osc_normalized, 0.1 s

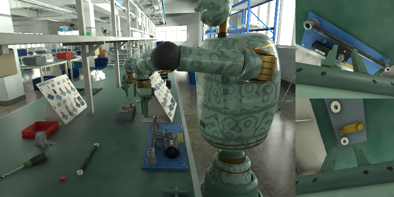R 414 -604 136, 1 4 -100, 96 -27 0, 43. L 412 -38 181, -2 2 -100, 4 -100 -2, 35. Base. Camera 567 944 500, -17 -96 -25, -98 18 -4

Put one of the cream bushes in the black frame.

[0.000, 0.000, 0.000, 0.000, 0.000, 0.000, 0.22, 0.000, 0.000, 0.000, 0.000, 0.000, 0.000, 0.36, 0.000, 0.000, 0.000]
